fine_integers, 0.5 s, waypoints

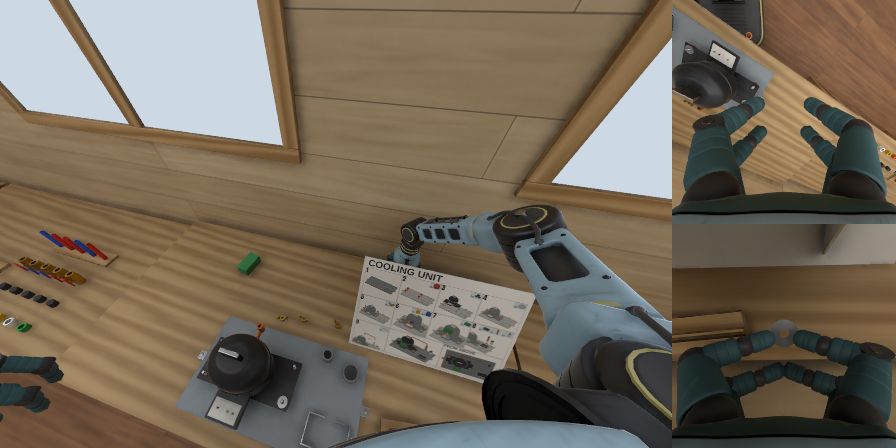R 493 -378 58, -2 1 -100, 54 84 0, 15, tips 19 -15 109, 19 16 109, -19 6 108, -19 -7 108. L 309 413 352, -2 -2 -100, 0 100 -2, 40, tips 18 28 131, 19 -28 131, -19 -28 131, -19 28 131. Base. Camera 131 -22 772, 67 -20 -72, -28 -96 0
49263,-37761,5807,-8769,-29965,-37,1470,1857,-1516,10913,1857,1574,10924,-1857,611,10774,-1857,-652,10778,30892,41318,35169,63,-31250,256,3985,1839,2817,13077,1857,-2787,13099,-1857,-2802,13086,-1857,2768,13109,0,0,0

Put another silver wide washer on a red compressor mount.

52880,-22300,7386,-9962,-28723,-517,0,1857,-1145,10715,1857,1061,10615,-1857,440,10625,-1857,-430,10569,30860,41358,35160,64,-31251,267,4026,1839,2834,13081,1857,-2820,13104,-1857,-2764,13108,-1857,2779,13105,-7,12,0
